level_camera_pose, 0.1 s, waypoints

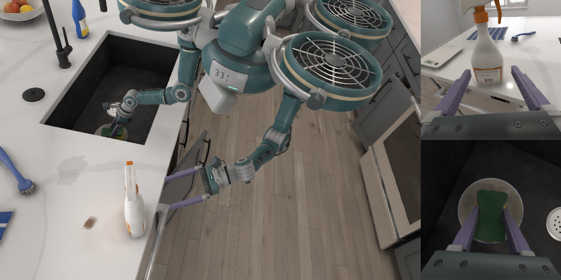R -298 1033 827, -44 89 -9, -19 0 98, 44. L -5 758 399, -92 30 -23, -25 0 97, 80. Camera 1131, 12 77 62, 99 -15 0
R425758457456589491481500598044 L499690350408530477475500597080

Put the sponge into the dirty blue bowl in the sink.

R426763457456589491481500598042 L499690350408531477476500597080
